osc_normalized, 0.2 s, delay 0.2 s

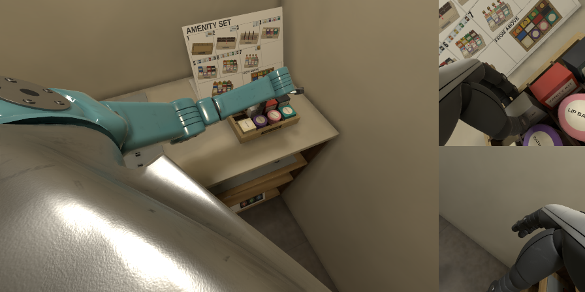R 138 -320 732, 0 0 -100, 88 -48 0, 96, tips 15 -12 123, 21 106 124, 4 106 125. L 570 270 927, 0 -1 -100, -50 -87 1, 21, tips 17 -27 124, 24 -64 126, 6 -63 125. Base. Head 40 58. Camera 86 44 1469, 40 34 -85, 65 -76 0

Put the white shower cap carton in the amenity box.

[0.000, 0.000, 0.000, 0.000, 0.000, 0.000, -1.00, 0.000, 0.000, 0.000, 0.000, 0.000, 0.000, 0.000, 0.000, 0.000, -0.001, 0.000, 0.014, 0.000, 0.000, 0.000, 0.47, -0.006, 0.007, 0.000, 0.000, -0.023, 0.002, 0.001, -0.022, 0.002, 0.000, 0.000, 0.000, 0.000, 0.000]
